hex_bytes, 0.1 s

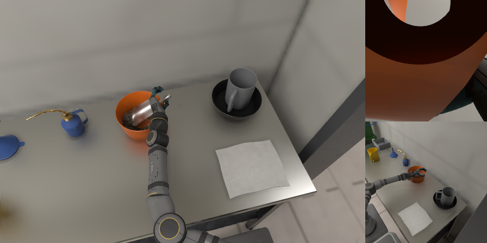R -70 834 651, 47 38 79, -61 -51 61, 37, tips 23 21 104, 18 70 104, 4 71 105. Camera 963, 0 84 54, 100 0 0

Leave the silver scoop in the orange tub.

8008008008008008003D07C57C97ED800800800800800800
